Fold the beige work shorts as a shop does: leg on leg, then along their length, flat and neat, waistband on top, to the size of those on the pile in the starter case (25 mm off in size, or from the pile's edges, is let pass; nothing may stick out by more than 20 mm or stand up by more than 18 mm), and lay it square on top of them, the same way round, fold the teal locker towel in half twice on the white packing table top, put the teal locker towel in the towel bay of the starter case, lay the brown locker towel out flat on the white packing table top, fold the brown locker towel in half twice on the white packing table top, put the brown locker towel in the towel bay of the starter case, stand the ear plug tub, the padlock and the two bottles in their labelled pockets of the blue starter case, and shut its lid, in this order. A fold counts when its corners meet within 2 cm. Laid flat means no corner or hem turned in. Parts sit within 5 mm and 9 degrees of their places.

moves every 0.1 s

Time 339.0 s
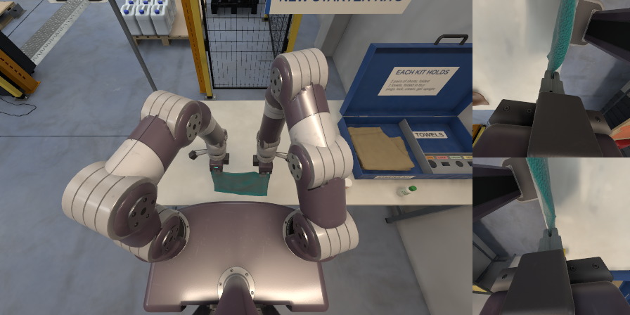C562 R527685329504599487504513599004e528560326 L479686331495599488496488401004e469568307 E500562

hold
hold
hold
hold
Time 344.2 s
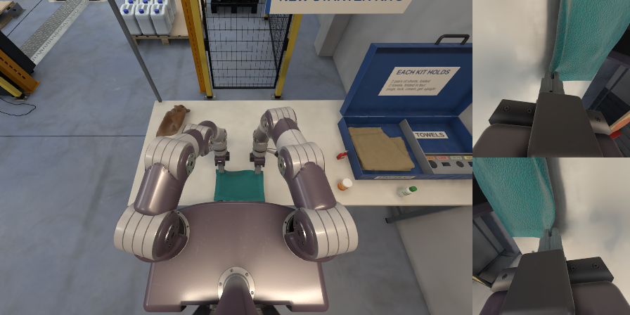C562 R527731352500594465501535594004e532615341 L479732352500594465499465406004e468623331 E500562

R500506514 L500505514
R500505513 L500505513
R500505511 L500505511
R500504510 L500504510
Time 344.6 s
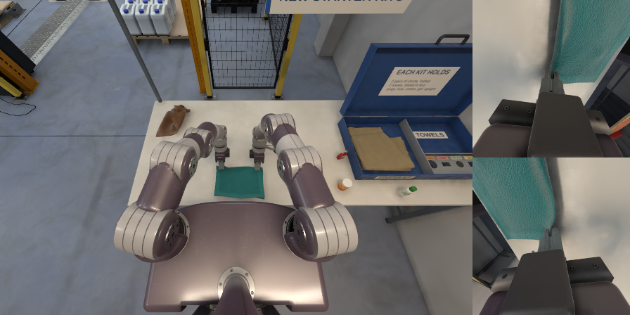C562 R527734358500594465501535594004e533622340 L479735358500594465499465406004e468629333 E500562

R500504508 L500503509
R500502505
L500500500
hold
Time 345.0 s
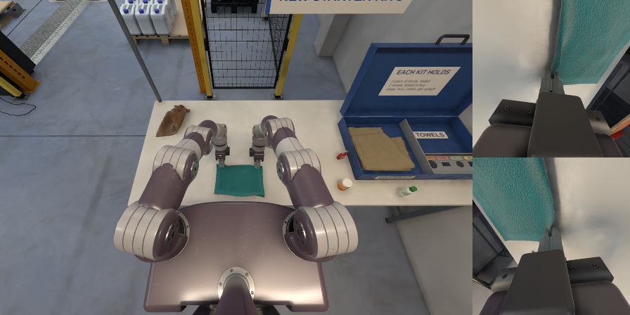C562 R527735360500594465501535594004e534625339 L479736361500594465499465406004e468630335 E500562

hold
hold
hold
R500499499501500500516 L500499499500500501516
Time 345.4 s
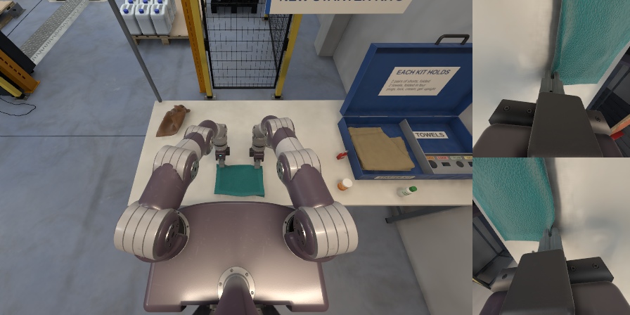C562 R527735360500594465501535594004e534625340 L479736361500594465499465406006e468630335 E500562

hold
hold
hold
R500498502502500500500 L500498501503500500500
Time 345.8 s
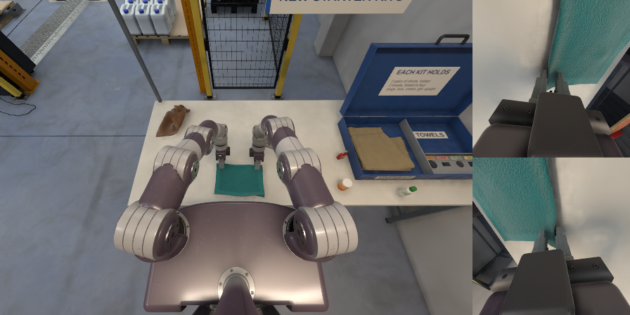C562 R527735361500594466501534594020e534625340 L479736361499594466499466406020e469630335 E500562

R500497506506500500500 L500497506506500499500
R500494510509500500504 L500495510509500499504
R500492511510500500500 L499492512511500500500
R500488510510500500506 L500487511510500500506
